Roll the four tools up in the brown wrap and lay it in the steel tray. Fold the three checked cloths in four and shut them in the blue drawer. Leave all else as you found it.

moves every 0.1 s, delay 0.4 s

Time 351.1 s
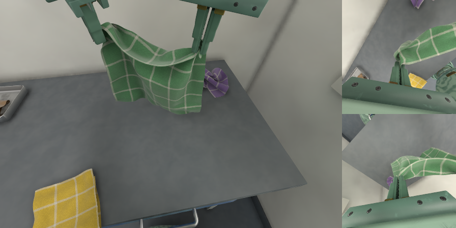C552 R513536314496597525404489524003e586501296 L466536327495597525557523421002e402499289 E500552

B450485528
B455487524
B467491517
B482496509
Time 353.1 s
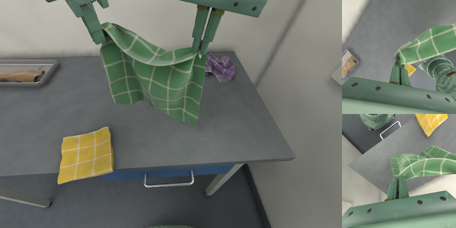C552 R513536314496597525404489524003e586501295 L466536327495597525557523421002e402499289 E500552

hold
hold
hold
R495500495500506500500 L497500505500506500500
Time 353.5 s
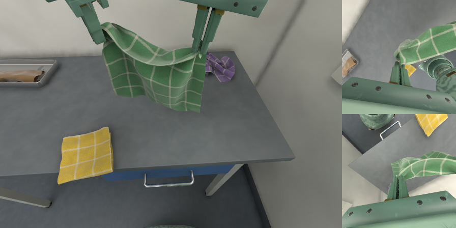C552 R513536314496597525404489524003e586501296 L466536327495597525557523421002e402499289 E500552

R489500491499512500500 L494500511500512500500
R484500490499514502500 L490500514500514501500
R482500490500514503500 L489500513500514502500
R481500490500514504500 L490500513500514504500
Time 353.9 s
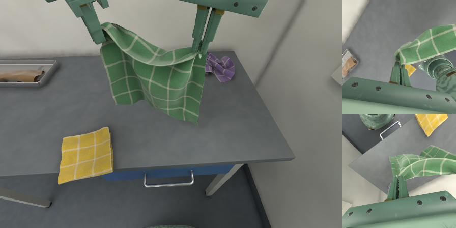C552 R513536314496597525404489525003e586501296 L466536327495597525556523421002e402499289 E500552

R480499490500513504500 L491500513500514504500
R479499491500513504500 L491500514500514504500
R479500491500514504500 L491500513500514504500
R478500491499514504500 L492500513500514504500
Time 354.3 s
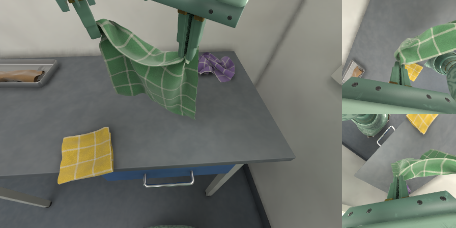C552 R506537310499597526411487544003e580496294 L462537333499597525539524411002e400504290 E500552

R478500491499513504500 L492500512501513503500
R477500492500513504500 L493500512500513503500
R476500493500514504500 L493500512500514504500
R476500493500514504500 L495500511500514504500
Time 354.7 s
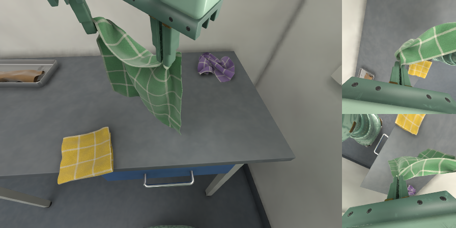C552 R498537307499597526423483561003e572491293 L458537339498597525519525405002e400508292 E500552

R476500493500513504500 L495500510501514504500
R475500493500513504500 L496500510500514504500
R475500494500513504500 L497500509500514504500
R476500495500513504500 L499500508500513503500
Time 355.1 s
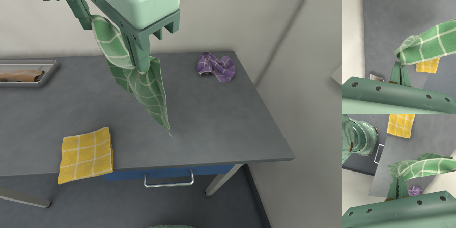C552 R488537304499597526437479575003e563487291 L455537344498597525498525403002e400512294 E500552

R477499496500513504500 L500499507500513503500e505510506
R477499496499514504500 L501499506500514504500
R477500497499514504500 L502500506500514504500
R477500498500513505500 L503500505500514504500e505501503
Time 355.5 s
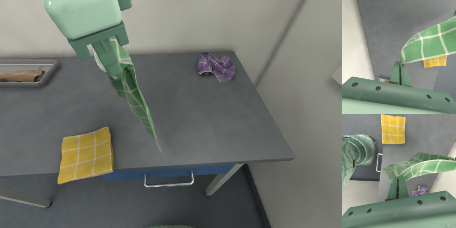C552 R478537302499597526454476586003e552484287 L453537348498597525478524406002e402515296 E500552

R478500497500513505500 L504500504500514504500e503500501
R479499498500514504500e479504495 L504499503501514504500e504499502
R481500499500513503500e480509499 L504500503500512503500
R488500500500508502500 L503500502500508502500
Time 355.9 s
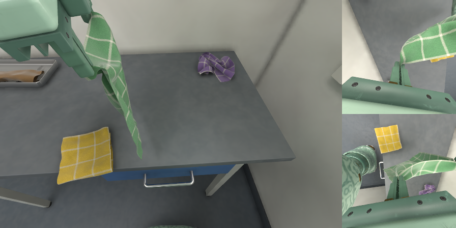C552 R468537300499597525473475593003e542483283 L454537351498597525459522412002e404517298 E500552

R496500500
R500499499
hold
hold
